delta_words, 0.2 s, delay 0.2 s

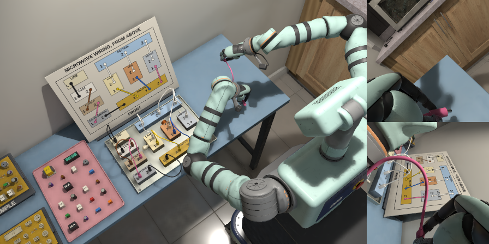R 93 1075 852, -31 89 33, -95 -29 -11, 2, tips 12 28 105, 14 48 106, 6 38 54. L 169 1208 740, 7 100 -2, -74 3 -67, 2, tips 13 -29 104, 14 -48 106, 6 -38 53. Base. Camera 1289, -6 88 47, 100 6 0

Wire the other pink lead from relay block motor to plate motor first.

R left 6 down 10 near 15 tipnear 14 cw 10 tipleft 3 close 2t503509497i501491497m500500500 L left 13 up 18 near 5 tipaway 7 tipleft 6 close 2t503490497i501510496m500500500 B500500500
